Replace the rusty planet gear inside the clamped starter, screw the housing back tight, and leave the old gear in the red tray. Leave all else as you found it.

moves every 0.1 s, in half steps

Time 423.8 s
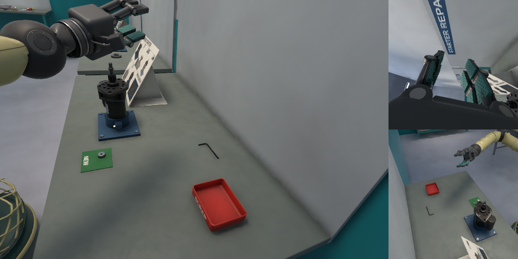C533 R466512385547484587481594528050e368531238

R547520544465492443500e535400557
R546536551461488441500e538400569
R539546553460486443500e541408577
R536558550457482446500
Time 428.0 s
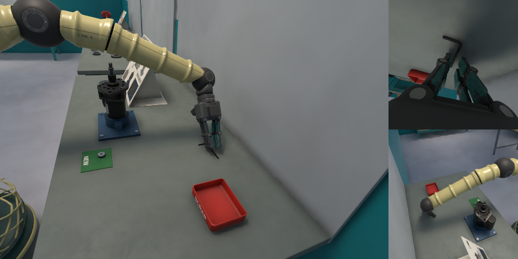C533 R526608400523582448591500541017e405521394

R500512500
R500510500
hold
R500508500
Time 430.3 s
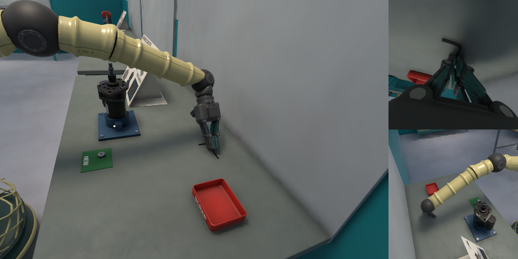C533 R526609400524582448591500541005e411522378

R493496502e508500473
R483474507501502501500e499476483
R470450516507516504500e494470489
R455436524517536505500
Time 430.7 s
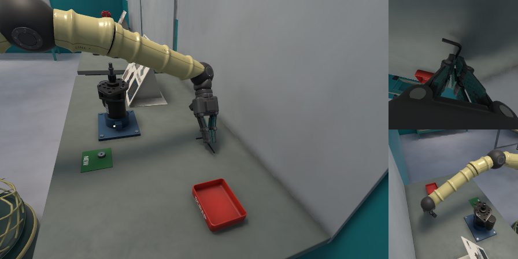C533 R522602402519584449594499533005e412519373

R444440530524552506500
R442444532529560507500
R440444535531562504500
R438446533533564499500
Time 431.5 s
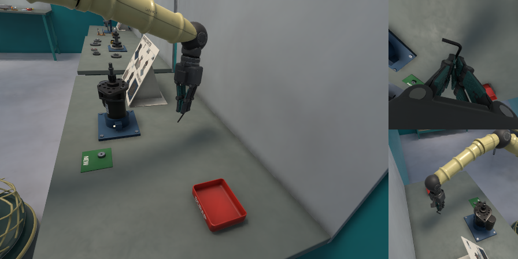C533 R498581415494599486587498451005e406495356

R438454533526564483500
R440454532523562480500
R441456533518562476500
R441458533517562475500
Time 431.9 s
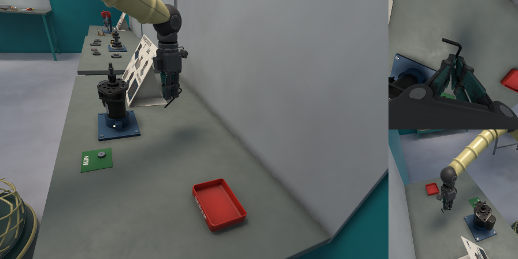C533 R483571423511599505550499413005e394475346

R442458532514562472500
R442458529508562470500e400406556
R442460529505562470500e398418573
R445464529502560470500e407436578
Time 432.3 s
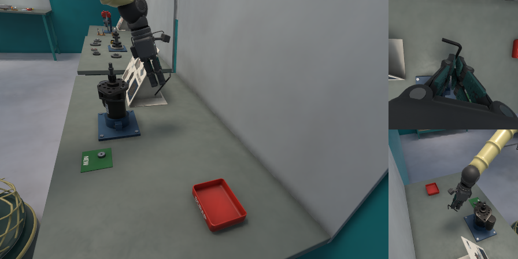C533 R472563429532595503511500401005e373455356

R446466527497560470500e412450585
R445468526494562471500e418464593
R442468529490562469500e426480595
R441468530487562470500e442496593
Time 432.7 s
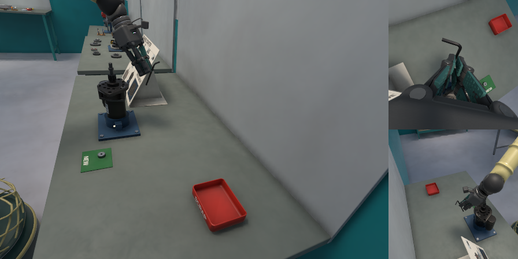C533 R458556435550584478460500408005e355446375

R442472529484564473500e448510601
R444476527482564476500e444522621
R441480530477564477500e450538629
R438486531475562480500e486550603
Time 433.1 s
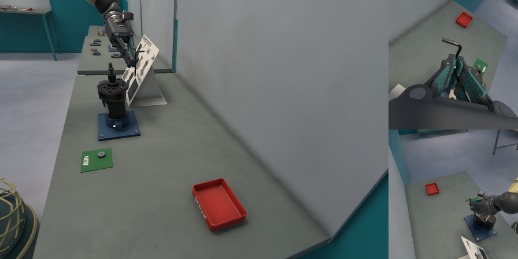C533 R446551441546569445423501436005e343450399

R442496529475556486500e524554567
R449510524477548490500e545554543
R459520519484534494500e543544527
R472528513491516498500e525528520
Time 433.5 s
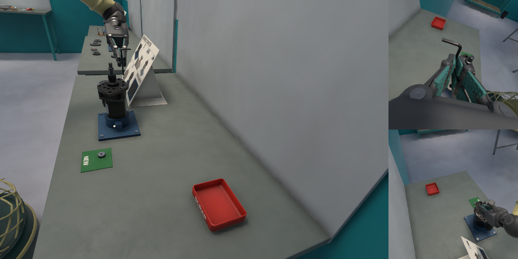C533 R436553446531558424407501462005e349460409

R488524505e512514511
R496512502
hold
hold
hold
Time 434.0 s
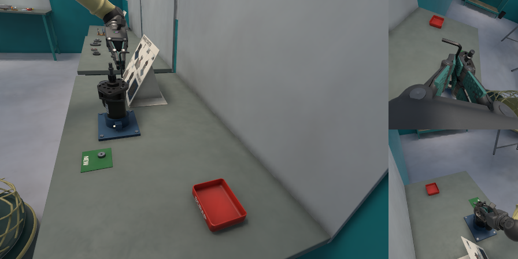C533 R435556446531557424407500463005e350462411

hold
R500500500
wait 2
R501504501
R501510501
R501512501
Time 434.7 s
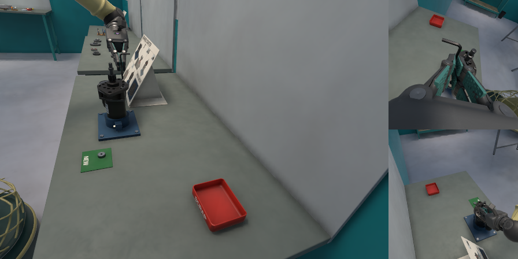C533 R435557446531557424407500463005e351462411

R501508501
R501504501
hold
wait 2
R499500499
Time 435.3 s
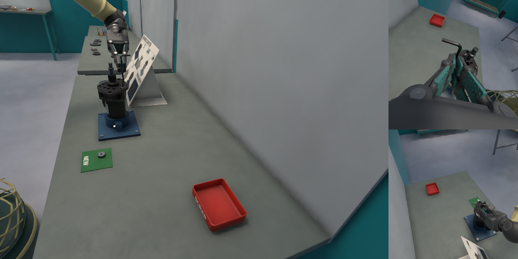C533 R435558447531557424407500463005e351463412

R500502500
R500504500
R500506500
R500506500
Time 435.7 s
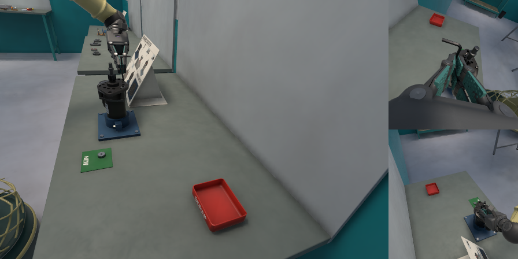C533 R435559447531557424407500463005e351463412

R500504500
R500504500
R500508500
R500500500
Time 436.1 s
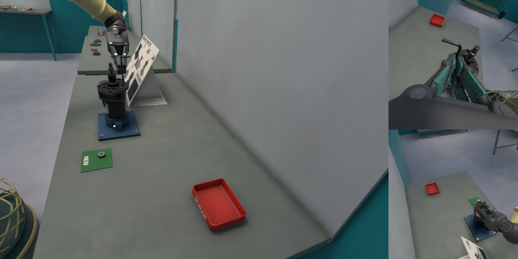C533 R435560447531557424407500463005e351464413

hold
hold
hold
hold
hold
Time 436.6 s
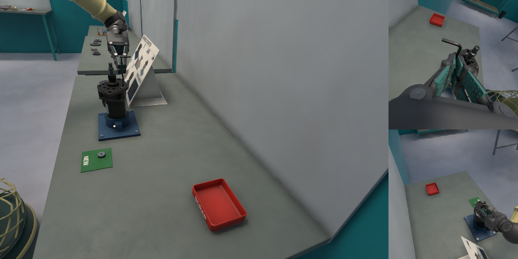C533 R435560447531557424407500463005e351463412

R500500500500500500522
hold
hold
hold
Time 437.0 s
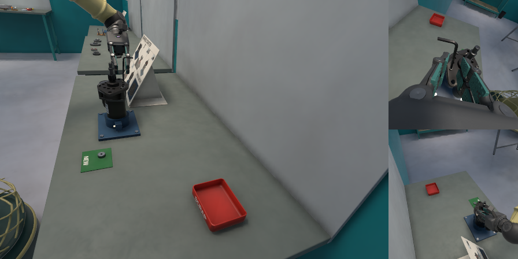C533 R435560447531557424407500463028e351464412

hold
hold
R497484516504496501500
R492468530507488504500
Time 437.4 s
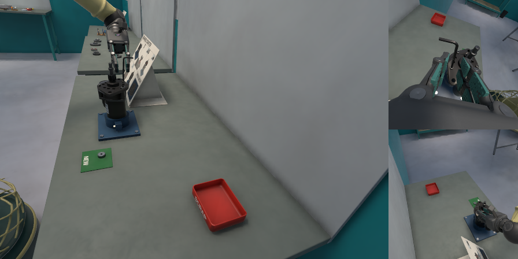C533 R435557449532559426408500460028e351463412

R495464527518470510500
R504470517528454517500e501438405
R509472505532448521500e518436377
R510476501531446525500e532448365
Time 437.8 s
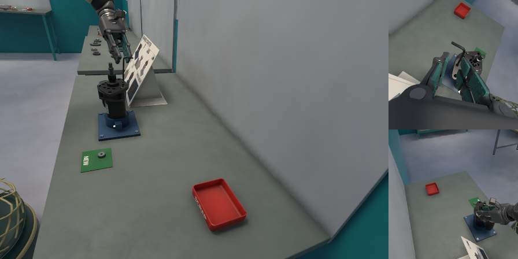C533 R436551452544576452426499432028e350452395

R510478501527444530500e545466358
R510480498525444533500e561486356
R511484494522444536500e572506358
R512486492519444536500e581524366
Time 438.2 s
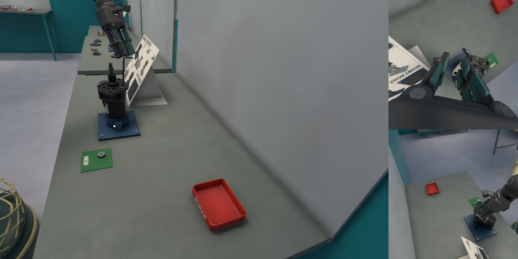C533 R438546452537591483461499408028e362448366

R511488491515446537500e585542380
R511490488511446539500e586556400
R513490485505444539500e582566420
R513492482502444540500e575570446
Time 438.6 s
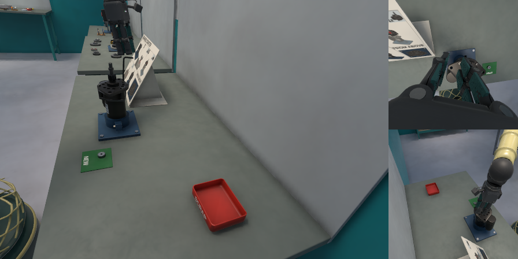C533 R440543449514599499502499400028e380459344

R512496481498446541500e565568469
R511498478495450539500e556562488
R513504477495462527500e541546496
R509508478495476517500
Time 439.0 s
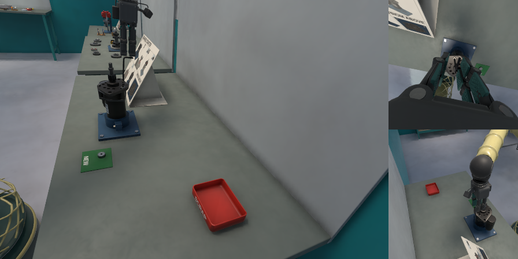C533 R443543444491600497534500406028e391471340

R503506487498488509500
hold
hold
hold
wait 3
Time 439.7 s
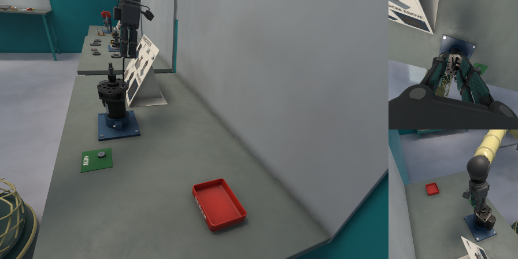C533 R444543443489599496537501407028e393473340

R497510497500500497490
R496522496
R496524496500500497500
R499518499
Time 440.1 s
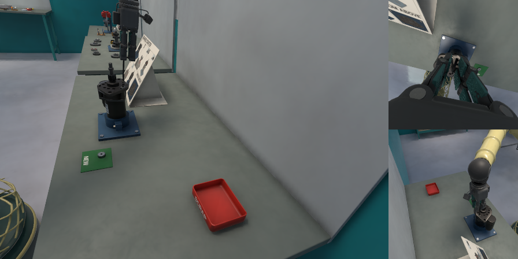C533 R443547442491600496537500407018e393473339

R497508500501500499500
R497502500
hold
hold
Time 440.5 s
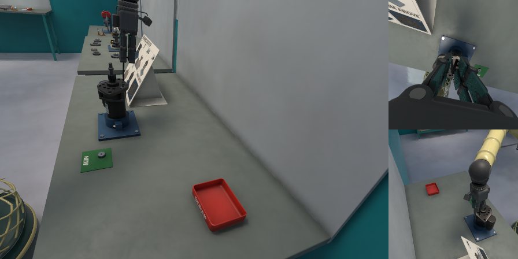C533 R443548442491600497537500407018e393473338

R499500501500500500482
hold
hold
R500498500
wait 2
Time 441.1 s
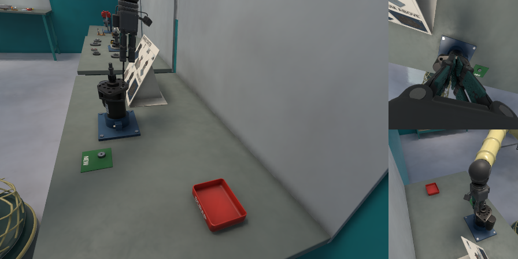C533 R443548442491600497537500407004e393473338

hold
R497500500501500496500
R496500499501500493500
R493498496502500491500
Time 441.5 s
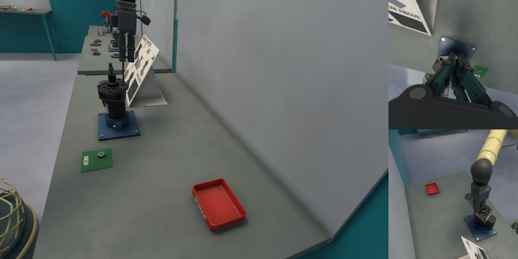C533 R442548442495600498537500407004e392472337

R493500496502500491500
R494500498504500493500
R496500499502500494500e498498487
hold
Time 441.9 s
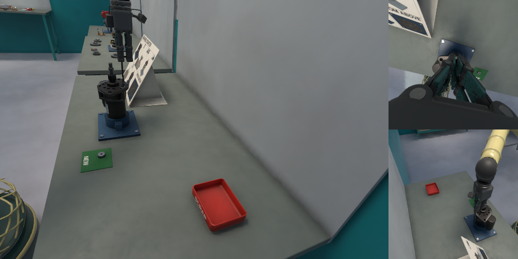C533 R441548442500600500537500407004e390470334

hold
R499502501500482500500
R497502503500462500500
R496502504500442500500e517522493
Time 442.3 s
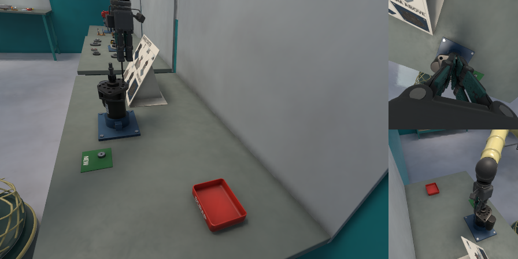C533 R441548442500600501554501416004e391472333

R493502507500424500500
R492502506500410500500e524532491
R489502506500402500500e526536489
R489502504500400503500e525536487
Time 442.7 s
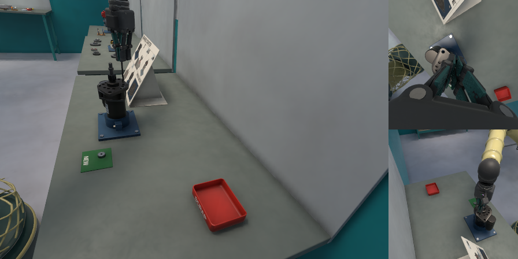C533 R439548444500600500595500468004e396478331

R489502504500400503500e522534490
R489504501501400501500e520532486
R489504498500400500500e519532485
R488504495501400501500e519534485
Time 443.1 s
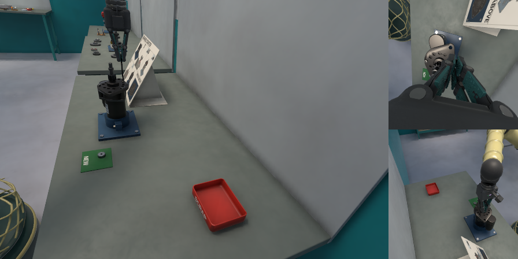C533 R437548443501600500591500541004e400485329

R490504494500400503500e517532483
R493504493500406503500e516530485
R494504492500416503500e515528486
R495504493501434501500e511522488
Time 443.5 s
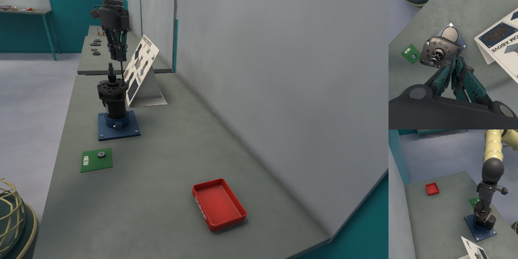C533 R435548442500600500546500589004e404491326

R498504496501452501500e507516493
R499504499499474501500
hold
R500504500500498500500
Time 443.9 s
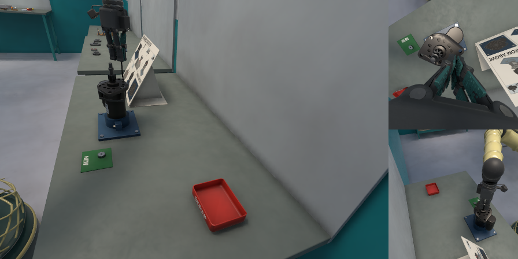C533 R435548441500600500532500595004e404492325

hold
hold
R500500500500508500500
R500494503500516500500
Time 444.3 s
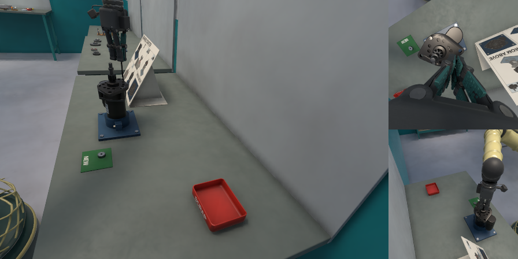C533 R435548441500600500534500594004e404492325

R500490503499514499500
R499486501499510499500
R499486501500512500500
R501488501500514500500
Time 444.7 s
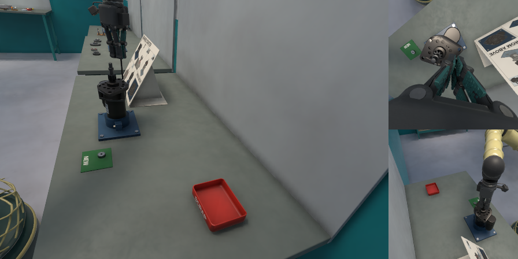C533 R435545442500600500544500590004e403490325

R507492498500520500500e500498500
R511496496500528500500e500498497
R518498489500542500500e496492496
R520496483499554499500e491488492
